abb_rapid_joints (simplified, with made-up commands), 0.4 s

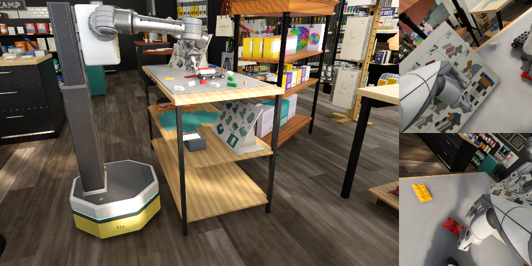R joints 82 23 -76 84 108 -56 -42, 588 140 900, 0 -1 -100, -35 94 -1, 18, tips 16 27 122, 17 75 123, 7 47 80, -11 44 71. L joints 68 86 -77 127 52 -57 72, 612 343 990, 0 0 -100, -100 0 0, 5, tips 17 -35 122, 18 -66 124, 7 -47 80, -11 -43 71. Torso joints 700. Base. Camera 85 -1538 1167, 29 88 -38, 95 -32 -2
T_ROB_R: MoveAbsJ [81.8,22.6,-75.9,84.0,107.8,-56.1,-42.0], v10, fine, tool0;
T_ROB_R: g_MoveTo 17.6;
T_ROB_R: Set_thumb [15.8,27.2,122.3];
T_ROB_R: Set_index [17.5,75.1,123.3];
T_ROB_R: Set_middle [6.6,46.9,80.5];
T_ROB_R: Set_ring [-10.6,43.7,71.1];
T_ROB_L: MoveAbsJ [67.9,86.3,-77.1,127.4,51.9,-57.2,71.9], v10, fine, tool0;
T_ROB_L: g_MoveTo 5.5;
T_ROB_L: Set_thumb [17.1,-34.9,122.4];
T_ROB_L: Set_index [18.3,-66.2,123.7];
T_ROB_L: Set_middle [7.1,-47.0,79.7];
T_ROB_L: Set_ring [-10.9,-43.3,71.3];
Set_torso [699.8];
Set_base [0.0,0.0,0.0];

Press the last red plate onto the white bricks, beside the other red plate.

T_ROB_R: MoveAbsJ [80.8,21.5,-77.3,82.3,107.9,-54.6,-43.7], v50, fine, tool0;
T_ROB_R: Set_thumb [16.2,27.0,122.4];
T_ROB_R: Set_index [17.4,75.1,123.2];
T_ROB_R: Set_middle [6.6,47.0,81.0];
T_ROB_R: Set_ring [-10.6,43.8,70.9];
T_ROB_L: g_MoveTo 5.3;
T_ROB_L: Set_thumb [17.4,-34.3,122.4];
T_ROB_L: Set_index [18.1,-65.7,123.5];
T_ROB_L: Set_middle [6.2,-47.3,80.1];
T_ROB_L: Set_ring [-10.9,-43.3,71.4];
Set_base [0.0,0.2,0.0];
